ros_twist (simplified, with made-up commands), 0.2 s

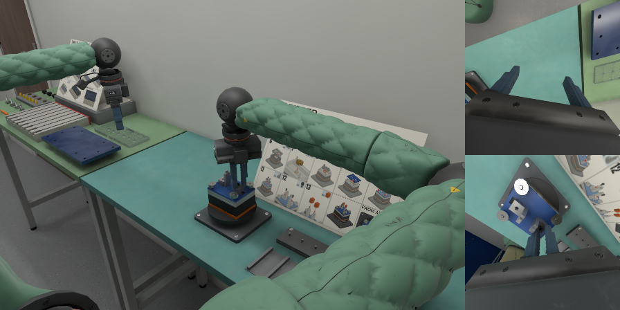R 725 8 981, -1 0 -100, 65 -76 0, 12. L 785 459 1064, 0 0 -100, 71 71 0, 88. Camera 6 -389 1487, 77 44 -46, 47 -88 -5

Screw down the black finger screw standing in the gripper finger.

right_twist: {linear: {x: 0.000, y: 0.001, z: 0.000}, angular: {x: 0.00, y: 0.00, z: 0.00}}
right_gripper: {position: 0.022}
left_twist: {linear: {x: 0.002, y: 0.000, z: -0.001}, angular: {x: 0.00, y: 0.00, z: 0.00}}
left_gripper: {position: 0.088}
